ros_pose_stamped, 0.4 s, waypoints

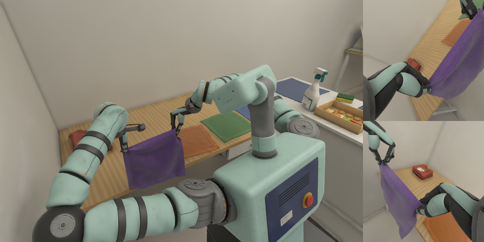R 424 105 1036, -15 35 -93, 96 27 -6, 0, tips 12 32 105, 18 41 105, 4 41 105. L 443 306 1035, -7 2 -100, -97 25 7, 0, tips 13 -31 105, 18 -42 105, 5 -42 104. Base. Camera -162 439 1523, 71 -44 -55, -55 -83 -4
right_pose: {position: {x: 0.4243, y: 0.1053, z: 1.0356}, orientation: {x: -0.599, y: -0.777, z: -0.092, w: 0.170}}
right_gripper: {position: 0.0000}
right_thumb: {thumb_x: 0.0124, thumb_y: 0.0323, thumb_z: 0.1050}
right_index: {index_x: 0.0184, index_y: 0.0410, index_z: 0.1052}
right_middle: {middle_x: 0.0037, middle_y: 0.0406, middle_z: 0.1053}
left_pose: {position: {x: 0.4435, y: 0.3060, z: 1.0353}, orientation: {x: 0.614, y: -0.789, z: -0.029, w: 0.022}}
left_gripper: {position: 0.0000}
left_thumb: {thumb_x: 0.0132, thumb_y: -0.0308, thumb_z: 0.1049}
left_index: {index_x: 0.0181, index_y: -0.0421, index_z: 0.1055}
left_middle: {middle_x: 0.0055, middle_y: -0.0424, middle_z: 0.1037}
base: {forward: 0.0000, left: 0.0000, turn_left: 0.000}

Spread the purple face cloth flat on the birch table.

right_pose: {position: {x: 0.4115, y: 0.1060, z: 0.9882}, orientation: {x: -0.599, y: -0.777, z: -0.091, w: 0.172}}
right_thumb: {thumb_x: 0.0179, thumb_y: 0.0683, thumb_z: 0.0844}
right_index: {index_x: 0.0143, index_y: 0.0175, index_z: 0.0915}
right_middle: {middle_x: 0.0045, middle_y: 0.0290, middle_z: 0.0986}
left_pose: {position: {x: 0.4312, y: 0.3073, z: 0.9875}, orientation: {x: 0.614, y: -0.789, z: -0.030, w: 0.023}}
left_thumb: {thumb_x: 0.0174, thumb_y: -0.0660, thumb_z: 0.0856}
left_index: {index_x: 0.0147, index_y: -0.0177, index_z: 0.0916}
left_middle: {middle_x: 0.0044, middle_y: -0.0348, middle_z: 0.0990}
base: {forward: -0.0002, left: 0.0002, turn_left: 0.001}
